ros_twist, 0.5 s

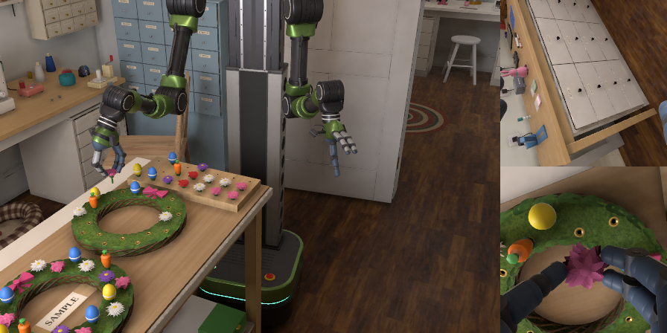R 643 -290 1011, -1 1 -100, -92 40 1, 28, tips 0 -22 145, 12 23 147, -12 22 147. L 459 438 1048, 71 41 -56, -49 -28 -83, 126, tips 0 75 145, 12 -74 147, -12 -74 147. Base. Camera 1920 541 1795, -85 -24 -47, -27 96 0

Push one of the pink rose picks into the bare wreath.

right_twist: {linear: {x: 0.000, y: 0.001, z: -0.013}, angular: {x: 0.00, y: -0.01, z: 0.01}}
right_gripper: {position: 0.014}
right_thumb: {thumb_x: 0.000, thumb_y: 0.000, thumb_z: 0.000}
right_index: {index_x: 0.000, index_y: 0.000, index_z: 0.000}
right_middle: {middle_x: 0.000, middle_y: 0.000, middle_z: 0.000}
left_twist: {linear: {x: 0.000, y: 0.000, z: 0.000}, angular: {x: 0.00, y: 0.00, z: 0.00}}
left_gripper: {position: 0.126}
left_thumb: {thumb_x: 0.000, thumb_y: 0.000, thumb_z: 0.000}
left_index: {index_x: 0.000, index_y: 0.000, index_z: 0.000}
left_middle: {middle_x: 0.000, middle_y: 0.000, middle_z: 0.000}
cmd_vel: {linear: {x: 0.000, y: 0.000}, angular: {z: 0.000}}
